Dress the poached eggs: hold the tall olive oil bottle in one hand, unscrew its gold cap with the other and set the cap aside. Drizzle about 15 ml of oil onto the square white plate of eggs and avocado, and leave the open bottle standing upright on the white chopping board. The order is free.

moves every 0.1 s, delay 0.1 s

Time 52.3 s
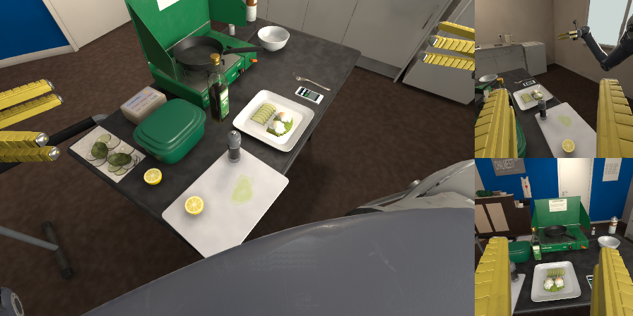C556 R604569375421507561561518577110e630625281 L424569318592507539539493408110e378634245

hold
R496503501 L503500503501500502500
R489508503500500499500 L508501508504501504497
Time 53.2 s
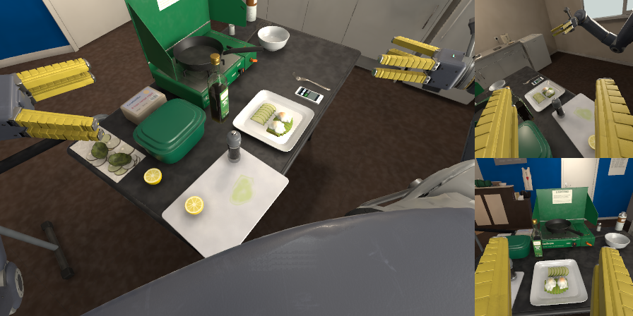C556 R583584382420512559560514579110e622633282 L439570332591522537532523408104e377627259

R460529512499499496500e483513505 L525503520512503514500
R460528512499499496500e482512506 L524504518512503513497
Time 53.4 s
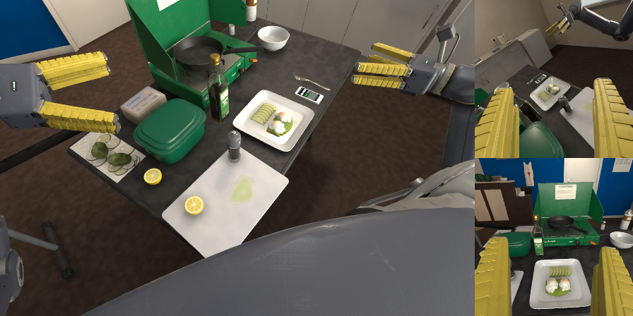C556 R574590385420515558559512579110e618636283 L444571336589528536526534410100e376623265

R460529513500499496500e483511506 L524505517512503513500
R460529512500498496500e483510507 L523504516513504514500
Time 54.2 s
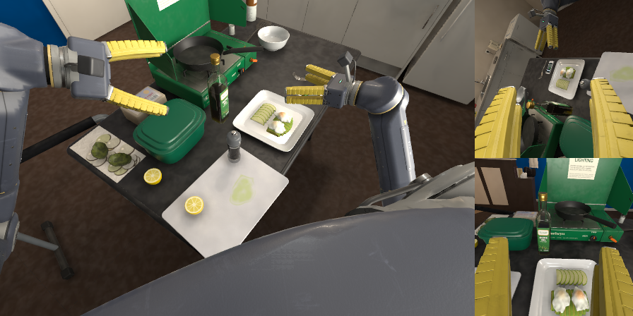C556 R538616395420524554557506582110e602644290 L463575349578548539494569428094e377609281

R460529513499499496500e475509512 L516507511511505513500
R460529512499499496500e475508512 L515507510512505513500
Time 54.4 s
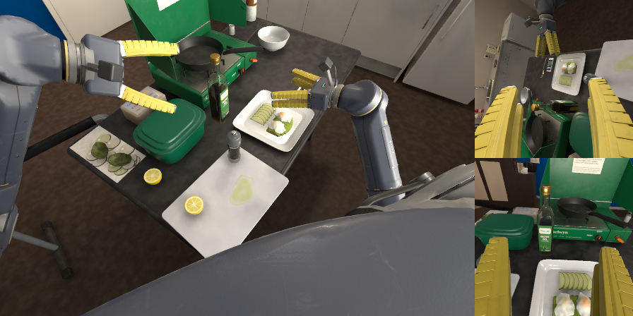C556 R529622398420527553556504583110e596646293 L467577351575552540484574434090e377605284

R460529512500498496500e475507511 L514507509512505514497
R461530512500498496500e474506512 L513508509511505514495
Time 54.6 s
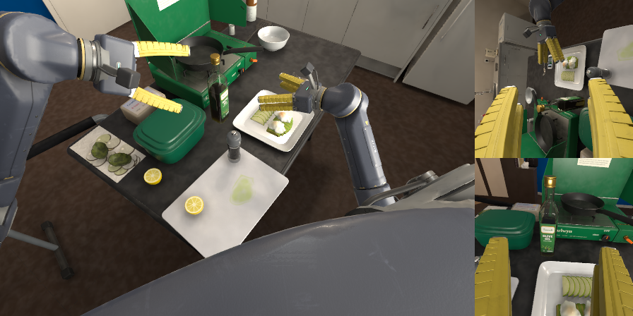C556 R520628401420529552555503583110e590648295 L470579353571556543473577442088e377602287

R463527511499499496500e474506511 L511508510511506513500
R467524510499500496500 L511508509511506513500
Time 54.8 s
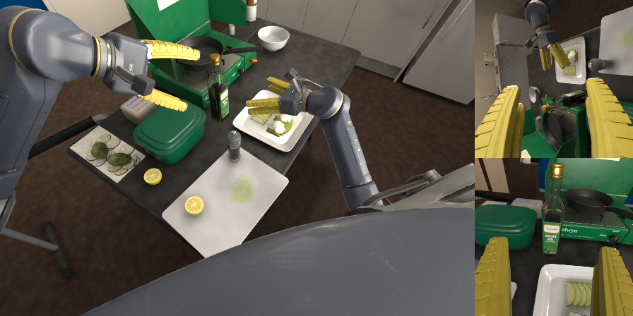C556 R512635403420532551554501584110e585649298 L473581356567560544463578450086e378599290

R474519508500500497500 L510507508510505513500
R483512505500499498500 L508506507509505512500e503488510
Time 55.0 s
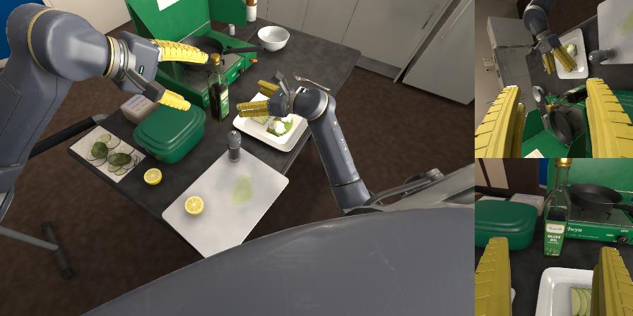C556 R506639405421533551554500584110e580650299 L475582358563563547453578458086e378595293

R492506502 L505505505507504509500
R498502501 L504503504505503506500
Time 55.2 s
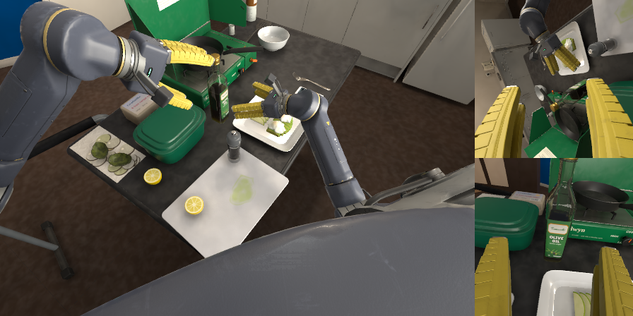C556 R504640406421534550553500585110e579650300 L476583359560564548446576464086e379593294

L502502502503502503500
R500500500
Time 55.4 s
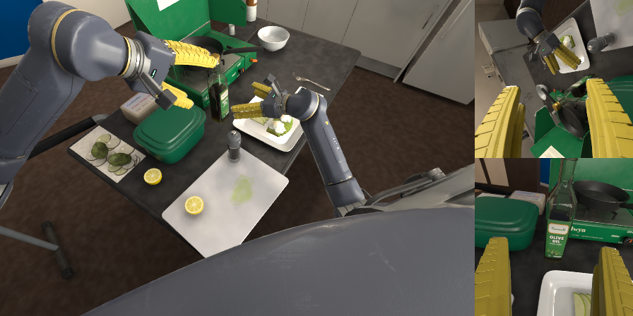C556 R504641406421534550553500585110e579650300 L477584359559565549444576467086e379592295

hold
hold
R499500501
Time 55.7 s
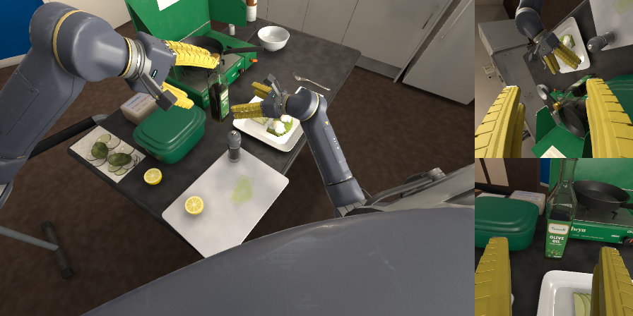C556 R504641406421534550553500584110e579650300 L477584359559565549444576467086e379592295

R494502505
R488505511500501500495
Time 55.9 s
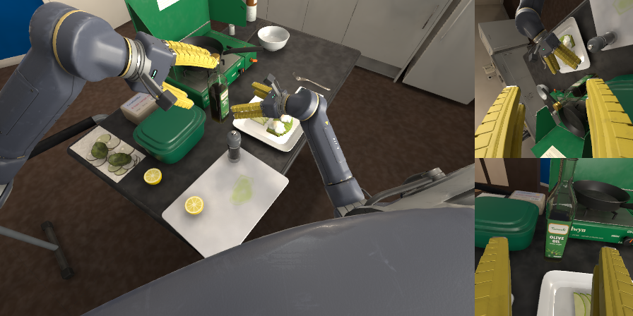C556 R503641406421534550554500584110e578650301 L477584359559565549444576467086e379592295

R479509518
R471512524500502500489
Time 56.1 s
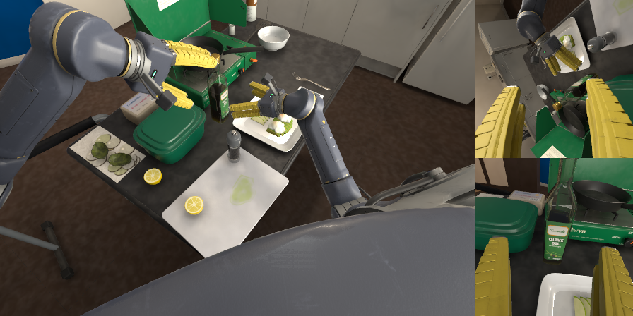C556 R500642409421534551554500584110e574650304 L477584359559565549444576467086e379592295

R466514526e464499518
R466515524500501500486e464498517
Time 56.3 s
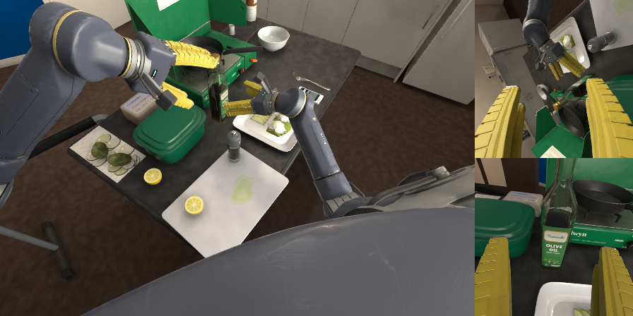C556 R493645415421534552555500584103e566649308 L477584359559565549444576467086e379592295

R471513520e471496515
R477510516500501499494
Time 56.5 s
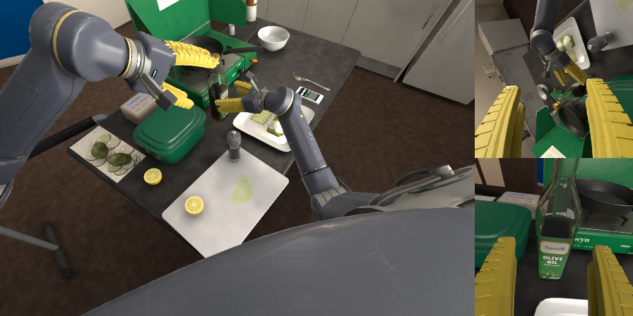C556 R485648420421534551555500584094e560649311 L477584359559565549444576467086e379592295

R482508512
R486506510
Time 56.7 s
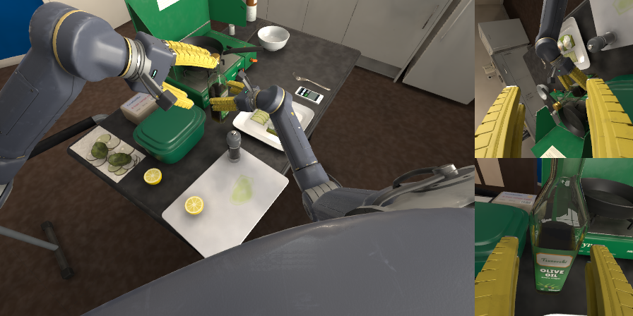C556 R481650423422534552555500583088e556648314 L477584359559565549444576467086e379592295

R492504505500500500500
hold
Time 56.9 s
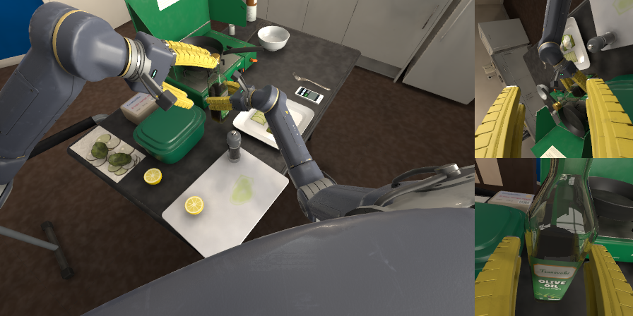C556 R478651425422534552555500583088e554647315 L477584359559565549444576467086e379592295

hold
hold
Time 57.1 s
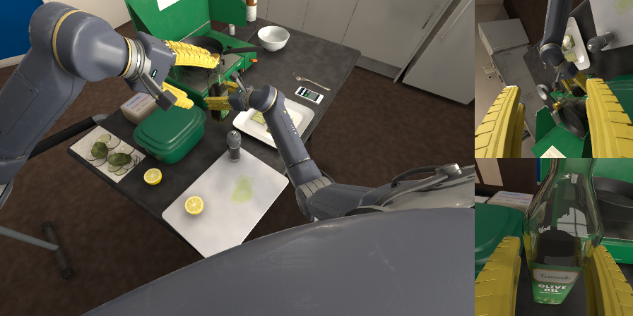C556 R478652425422534552555500583088e554647315 L477584359559565549444576467086e379592295

R500500500500500500460
R500500500500500500460
R500500501500500500460
hold
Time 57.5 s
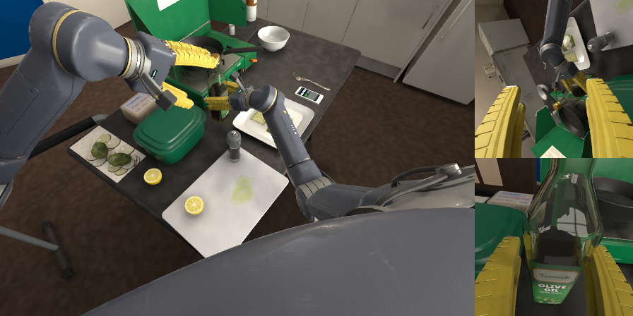C556 R478652425422534552555500583088e554647315 L477584359559565549444576467086e379592295

R500500500500500500460
R500500499500500500460
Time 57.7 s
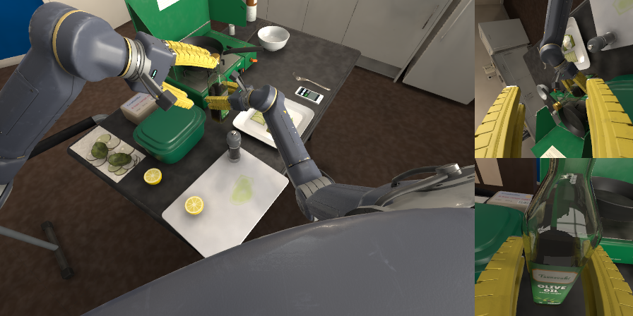C556 R478652425422534552555500583067e554647315 L477584359559565549444576467086e379592295

R500500500500500500460
R500500500500500500490
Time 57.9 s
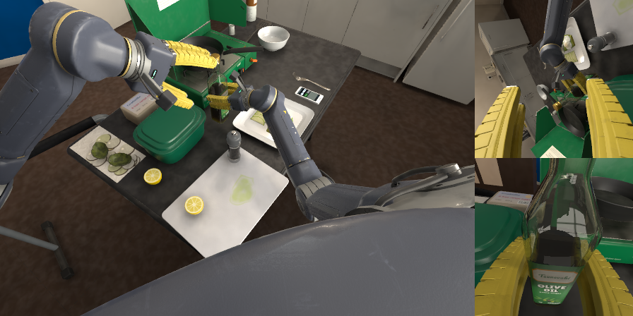C556 R478651425422534552555500583060e554647315 L477584359559565549444576467086e379592295

R500499500500500500490
R500494500500500500490
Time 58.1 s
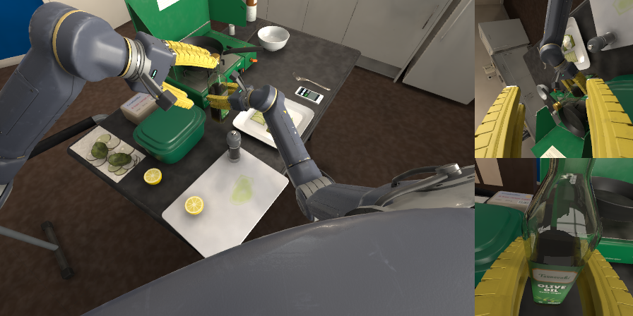C556 R478651425422534552555500583059e554647315 L477584359559565549444576467086e379592295

R500488500
R500478501
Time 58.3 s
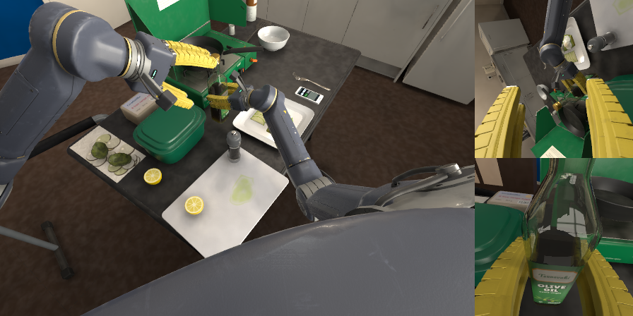C556 R478651425422535552555500583059e555647315 L477584359559565549444576467086e379592294

R500473500
R501473500e500497505
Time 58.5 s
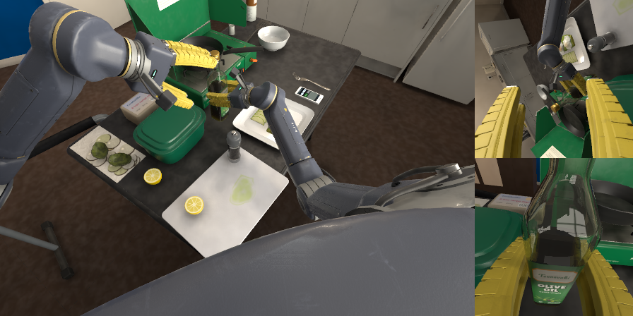C556 R478646425422535552555500583059e556646317 L477584359559565549444576467086e379592295

R501479499e498498504
R500488500e499499502
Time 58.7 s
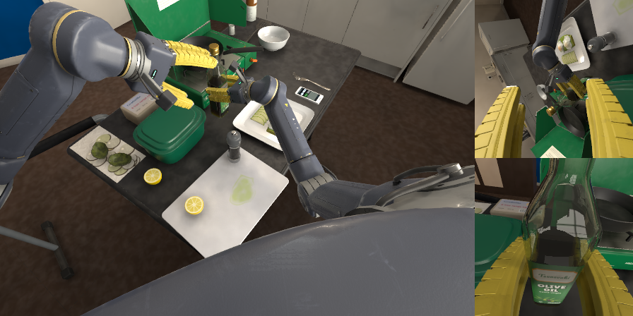C556 R478641425422535552555500583059e555645318 L477584359559565549444576467086e379592295

Re501499501
hold
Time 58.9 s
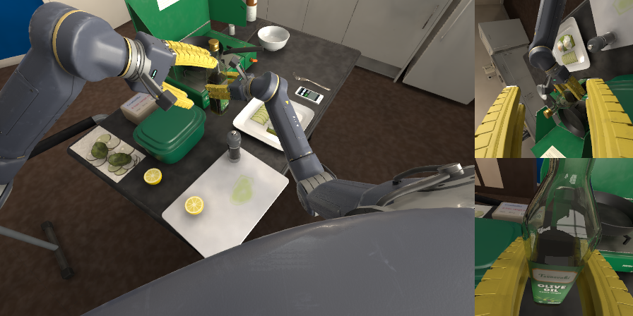C556 R478639425422535552555500583059e555645318 L477584359559565549444576467086e379592295

hold
R502491497504499498500 L501501501502501502497
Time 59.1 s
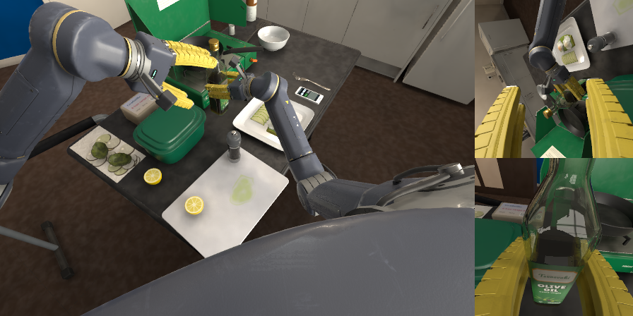C556 R478639425422534552555500583059e555645318 L477584359559565549444576467086e379592295

R504485493509498496500 L502503503504502505500
R505484491512496494500 L504504504506504509496
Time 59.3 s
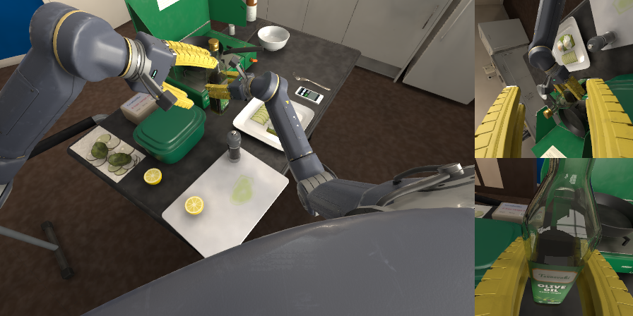C556 R479637424422534553555495584059e557645317 L477584360558565549442575469086e379591295

R505488490513495494500 L505506506508505511500
R505492490514495493500 L505508507509506512500
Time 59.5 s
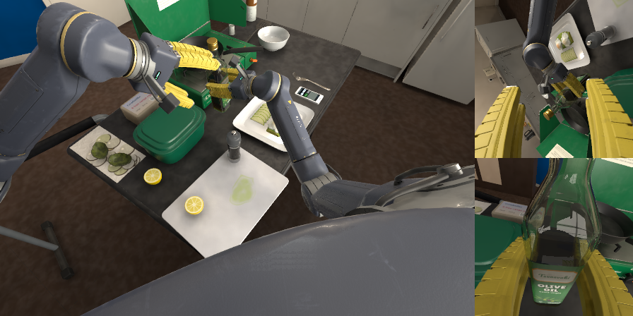C556 R480634422422532553551484584059e561645317 L478585361555567551435572475083e379588297

R505496490515495493500 L504508507510506513496
R505499491515495493500 L503507507510506514500
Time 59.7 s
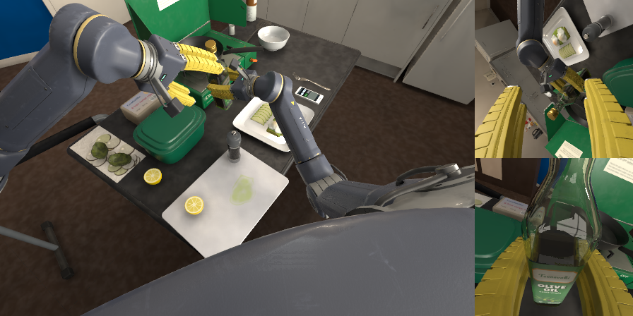C556 R481633420422531554547472584059e565646316 L479587363551568553428567483080e379585298

R506500491515495493500 L502507508510506514500
R505499491515495493500 L501507508509507514500e503488506
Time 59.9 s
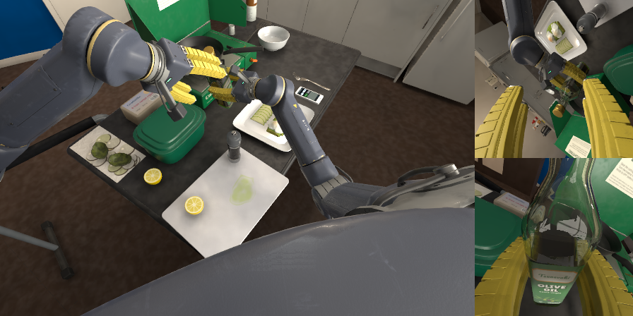C556 R482633418421529555542460581059e568646314 L479589364546569556420560492079e379581300

R505500491514495492500 L500508507509507513496e502489506
R505499491514495492500 L500508507509507513500e501486505
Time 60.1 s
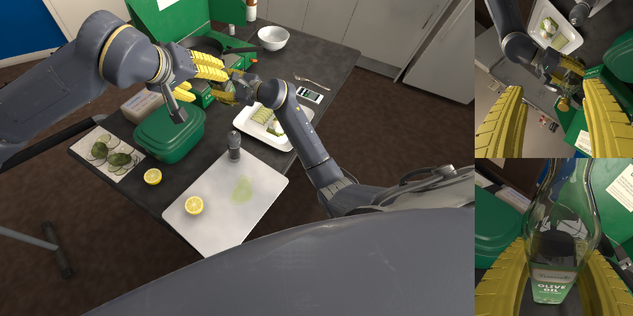C556 R483633416421527555537449578059e572646313 L480590366542569559414552500077e380579301

R505499492515495493500 L498507507509506514500e501486505
R504500492513495494500 L497507507508506514500
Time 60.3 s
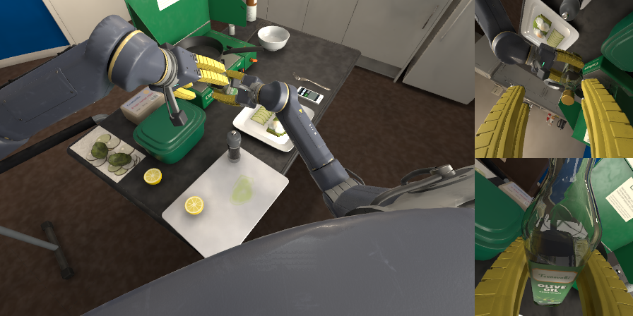C556 R484633414420525555531439573059e576645312 L480592368538569561410542508075e380576302

R504499493511496494500e512499496 L496507507508507514496
R503498495508497496500 L495506507508507514500
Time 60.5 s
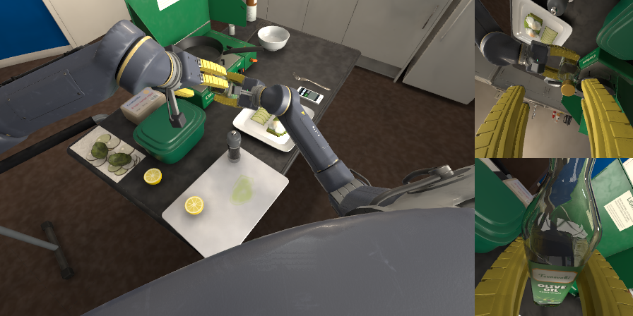C556 R485634413420524555525431568059e579645311 L479594369533569564406532515073e380573303

R502499497505498498500 L493507507508507514500
L492506507507507513500
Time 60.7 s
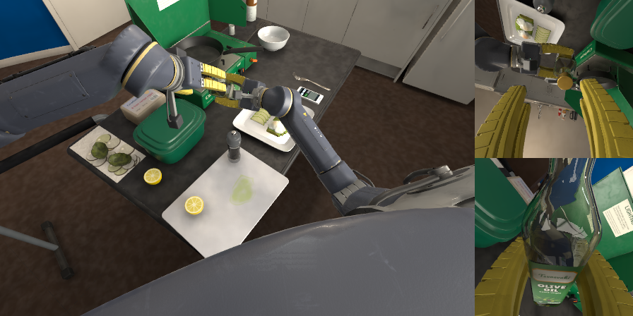C556 R485633412419523554523427564059e580645311 L478595371530568567405520522072e380570304

R500499499501500499500 L492506506506506512500e497483501
L494504504505504509500e497481502
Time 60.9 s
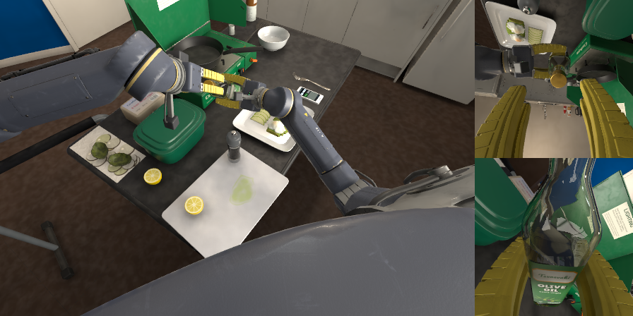C556 R485634411419523554522426564059e580645311 L476597372527568569404510527072e379567304

L496503502503502505500e498485501
L498501501501501502500
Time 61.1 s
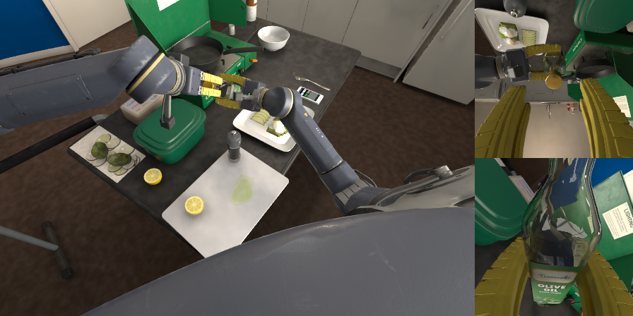C556 R485633411419523554522426564059e580645311 L475598373524567570405503530072e378563304

hold
hold
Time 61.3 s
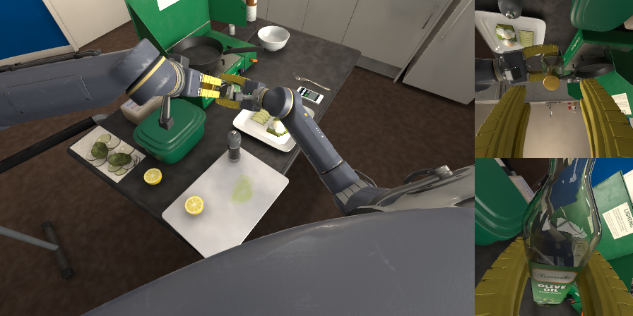C556 R485633411419523554522426564059e580645311 L474598374524567571405502531072e378563304

hold
L503506506500500500490
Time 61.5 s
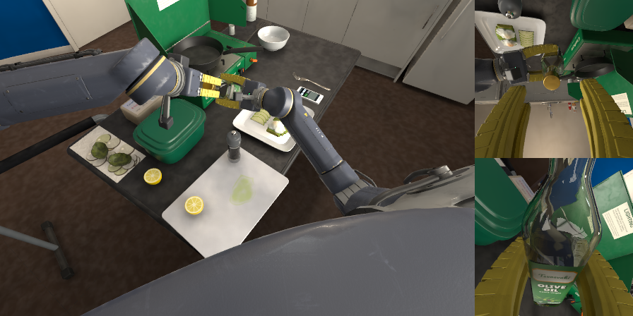C556 R485633411419523554522426564059e580645311 L474598374524567570405502531072e378563304

L506512514500500500481
R501499500501500500500 L507517518
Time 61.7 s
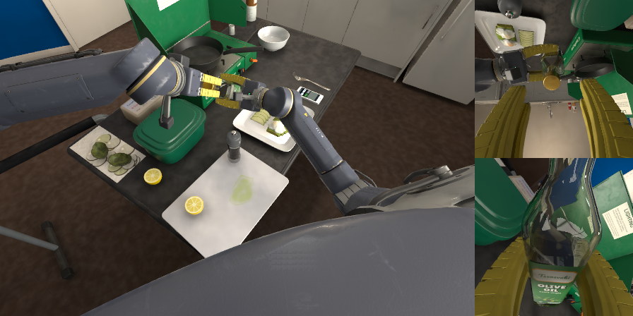C556 R485633411419523554522426564059e580645311 L475600375524567570405502531072e380564305

L507518519500500500476
L507516516
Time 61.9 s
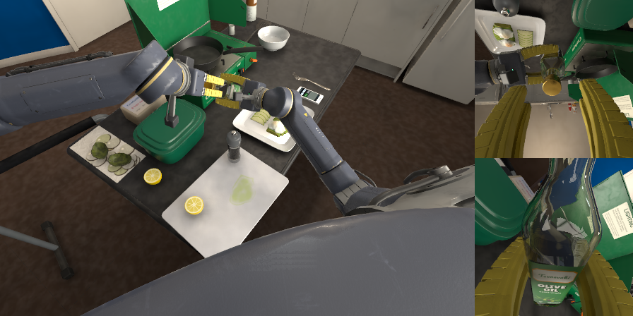C556 R486634411419523554522426563059e580645311 L477603380524567570405502531061e383567307

L504511512
L502506506
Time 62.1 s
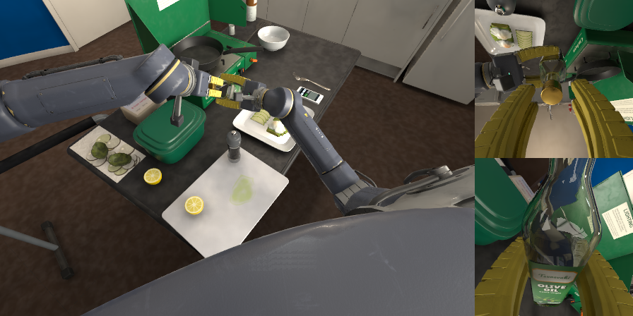C556 R486634411419523554522426563059e580645311 L478607383524567570405502531049e385569307

L501502502500500500500
hold
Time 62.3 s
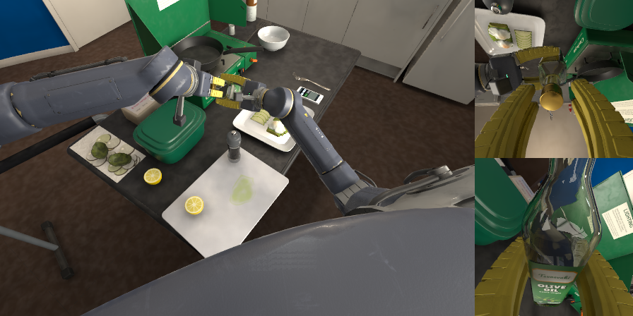C556 R486634411419523554522426563059e580645311 L479608384524567570405502531049e385569307

L499499499500500500460
L499499499500500500460
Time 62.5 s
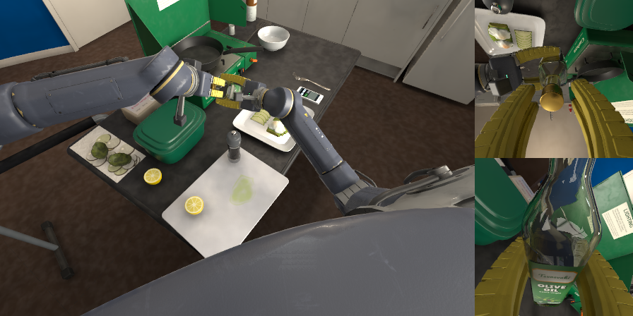C556 R486634411419523554522426563059e580645311 L479608384524567570405502531049e385569307

L500500500500500500460
L500500500500500500460
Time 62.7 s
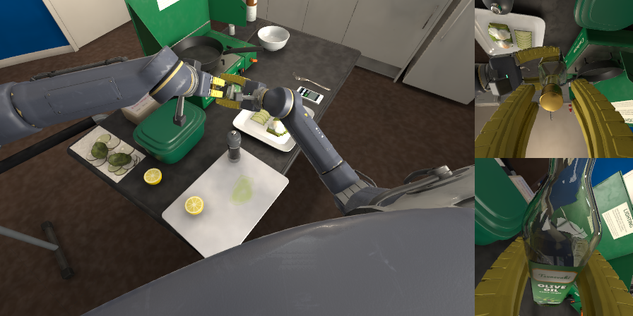C556 R486634411419523554522426563059e580645311 L478608384524567570405502531042e385569307

L500500500500500500463
hold
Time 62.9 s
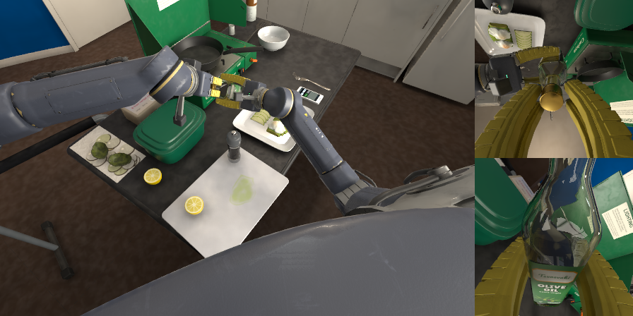C556 R486634411419523555522426563059e580645311 L478608384524567570405502531021e385569307

hold
hold
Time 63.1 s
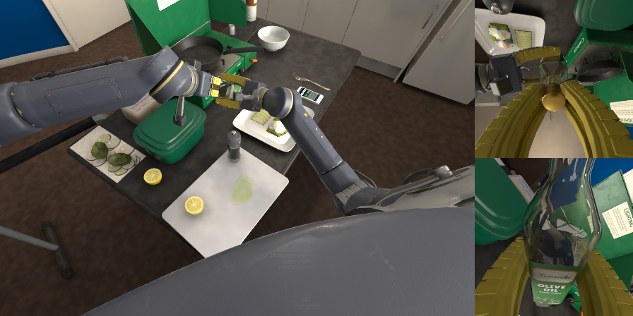C556 R486634412419523555522426563059e580645311 L478608384524567570405502531019e385569307

hold
hold
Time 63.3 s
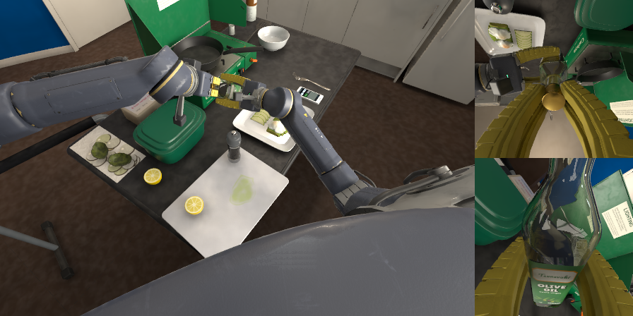C556 R486634412419523555522426563059e580645311 L478608384524567570405502531019e385569307

L500500500498495495500
L500500500496489489500
